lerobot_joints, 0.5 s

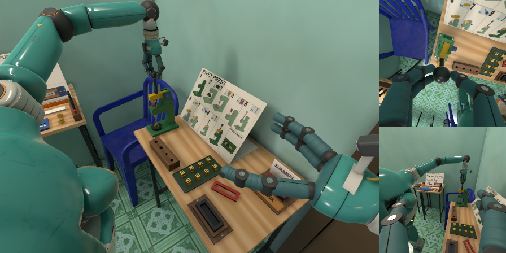R joints 52 38 12 100 -52 92 -128, 400 -148 453, -22 97 -7, 97 23 3, 126, tips 0 -75 146, 12 74 147, -12 74 147. L joints 111 87 -96 75 109 -93 113, 486 480 313, -3 0 -100, 24 -97 -1, 29, tips 0 23 145, 12 -23 147, -12 -23 146. Torso joints 469. Base. Camera 191 -274 670, 41 65 -63, 85 -53 0
{"right_j1.pos": 52.2, "right_j2.pos": 38.3, "right_j3.pos": 12.0, "right_j4.pos": 100.3, "right_j5.pos": -51.8, "right_j6.pos": 92.4, "right_j7.pos": -128.3, "right_grip.pos": 100, "right_thumb_x.pos": 0.0, "right_thumb_y.pos": -74.9, "right_thumb_z.pos": 145.6, "right_index_x.pos": 11.5, "right_index_y.pos": 73.6, "right_index_z.pos": 146.7, "right_middle_x.pos": -11.5, "right_middle_y.pos": 73.6, "right_middle_z.pos": 146.7, "left_j1.pos": 111.3, "left_j2.pos": 87.1, "left_j3.pos": -96.1, "left_j4.pos": 75.0, "left_j5.pos": 109.3, "left_j6.pos": -93.2, "left_j7.pos": 113.0, "left_grip.pos": 23, "left_thumb_x.pos": 0.0, "left_thumb_y.pos": 22.6, "left_thumb_z.pos": 145.3, "left_index_x.pos": 11.5, "left_index_y.pos": -22.7, "left_index_z.pos": 146.6, "left_middle_x.pos": -11.5, "left_middle_y.pos": -23.4, "left_middle_z.pos": 146.4, "t1.pos": 469.3, "forward.pos": 0.0, "left.pos": 0.0, "turn_left.pos": 0.0}

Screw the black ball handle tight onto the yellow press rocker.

{"right_j1.pos": 52.1, "right_j2.pos": 38.3, "right_j3.pos": 12.1, "right_j4.pos": 100.3, "right_j5.pos": -51.8, "right_j6.pos": 92.4, "right_j7.pos": -128.4, "right_grip.pos": 100, "right_thumb_x.pos": 0.0, "right_thumb_y.pos": -74.9, "right_thumb_z.pos": 145.6, "right_index_x.pos": 11.5, "right_index_y.pos": 73.6, "right_index_z.pos": 146.8, "right_middle_x.pos": -11.5, "right_middle_y.pos": 73.6, "right_middle_z.pos": 146.8, "left_j1.pos": 110.5, "left_j2.pos": 87.2, "left_j3.pos": -94.8, "left_j4.pos": 75.4, "left_j5.pos": 108.6, "left_j6.pos": -93.6, "left_j7.pos": 102.2, "left_grip.pos": 7, "left_thumb_x.pos": 0.0, "left_thumb_y.pos": -2.4, "left_thumb_z.pos": 134.8, "left_index_x.pos": 11.5, "left_index_y.pos": -2.0, "left_index_z.pos": 139.8, "left_middle_x.pos": -11.5, "left_middle_y.pos": -2.8, "left_middle_z.pos": 139.6, "t1.pos": 469.3, "forward.pos": 0.0, "left.pos": 0.0, "turn_left.pos": 0.0}
